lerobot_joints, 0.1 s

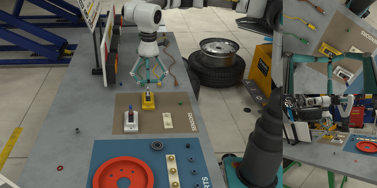R joints 96 21 -88 85 -90 92 144, 545 19 82, 0 0 -100, -17 98 0, 11, tips 0 -11 167, 11 6 168, -11 6 168. Torso joints 289. Base. Camera 454 909 652, 11 -82 -56, -99 -13 -1
{"j1.pos": 95.6, "j2.pos": 21.3, "j3.pos": -88.1, "j4.pos": 85.4, "j5.pos": -89.8, "j6.pos": 92.3, "j7.pos": 144.0, "grip.pos": 6, "thumb_x.pos": 0.0, "thumb_y.pos": -11.0, "thumb_z.pos": 167.2, "index_x.pos": 10.9, "index_y.pos": 6.1, "index_z.pos": 167.7, "middle_x.pos": -11.1, "middle_y.pos": 6.3, "middle_z.pos": 167.6, "t1.pos": 288.8, "forward.pos": 0.0, "left.pos": 0.0, "turn_left.pos": 0.0}

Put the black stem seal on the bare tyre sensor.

{"j1.pos": 94.8, "j2.pos": 20.9, "j3.pos": -88.6, "j4.pos": 85.0, "j5.pos": -90.6, "j6.pos": 91.5, "j7.pos": 144.0, "grip.pos": 0, "thumb_x.pos": 0.0, "thumb_y.pos": -9.2, "thumb_z.pos": 166.3, "index_x.pos": 4.0, "index_y.pos": 4.1, "index_z.pos": 163.8, "middle_x.pos": -4.2, "middle_y.pos": 4.2, "middle_z.pos": 163.8, "t1.pos": 288.7, "forward.pos": 0.0, "left.pos": 0.0, "turn_left.pos": 0.0}
